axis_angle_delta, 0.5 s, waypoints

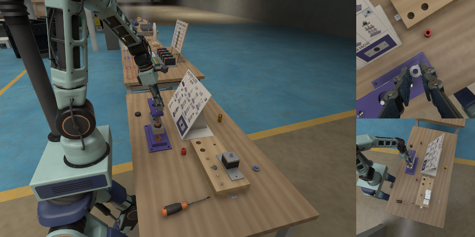R 335 236 251, 27 -8 -96, -29 -96 0, 19. Base. Camera 194 -592 699, 22 82 -53, 96 -26 0

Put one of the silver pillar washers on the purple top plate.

position: -2.1 2.4 -0.5; rotation: 0.42 0.67 0.62 0.5; gripper: 0.9
base: 0.0 0.0 0.0
